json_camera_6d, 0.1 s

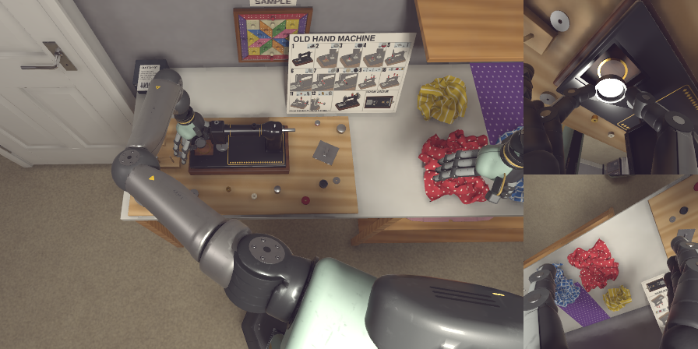R 488 15 812, 1 34 94, -91 -38 15, 126, tips 0 -75 145, 23 74 147, 0 74 147, -23 74 147. L -212 -114 1202, 13 40 91, 74 -65 19, 33, tips 0 26 145, 23 -87 140, 0 -25 146, -23 -87 140. Base. Camera 1199, -1 -34 -94
{"right": {"position": [0.488, 0.015, 0.812], "rotation": [-0.408, 0.858, -0.311, -0.913, -0.380, 0.149], "gripper": 0.126, "thumb": [0.000, -0.075, 0.145], "index": [0.023, 0.074, 0.147], "middle": [0.000, 0.074, 0.147], "ring": [-0.023, 0.074, 0.147]}, "left": {"position": [-0.212, -0.114, 1.202], "rotation": [-0.659, -0.648, 0.382, 0.741, -0.645, 0.185], "gripper": 0.033, "thumb": [0.000, 0.026, 0.145], "index": [0.023, -0.087, 0.140], "middle": [0.000, -0.025, 0.146], "ring": [-0.023, -0.087, 0.140]}, "base": [0.000, 0.000, 0.000]}

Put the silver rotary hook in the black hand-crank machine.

{"right": {"position": [0.488, 0.016, 0.811], "rotation": [-0.409, 0.859, -0.309, -0.913, -0.381, 0.148], "gripper": 0.126, "thumb": [0.000, -0.075, 0.145], "index": [0.023, 0.074, 0.147], "middle": [0.000, 0.074, 0.147], "ring": [-0.023, 0.074, 0.147]}, "left": {"position": [-0.209, -0.110, 1.217], "rotation": [-0.636, -0.667, 0.388, 0.764, -0.615, 0.195], "gripper": 0.019, "thumb": [0.000, 0.022, 0.144], "index": [0.023, -0.088, 0.140], "middle": [0.000, -0.018, 0.145], "ring": [-0.023, -0.088, 0.140]}, "base": [0.000, 0.000, 0.000]}
